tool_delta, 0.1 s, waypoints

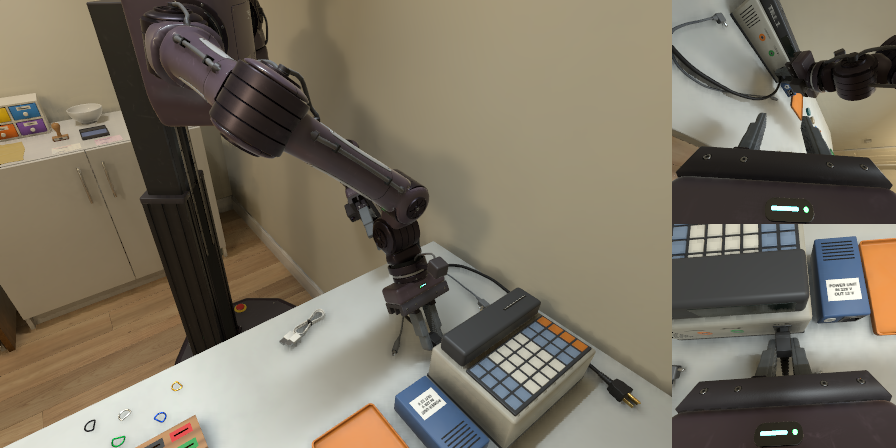R 163 570 474, 31 83 -46, -82 -1 -58, 18. L 79 501 696, 21 31 -93, -41 -84 -37, 48. Camera 617, -1 55 83, 100 2 0

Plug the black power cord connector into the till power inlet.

R516500509500502500482 L501499502501501500500
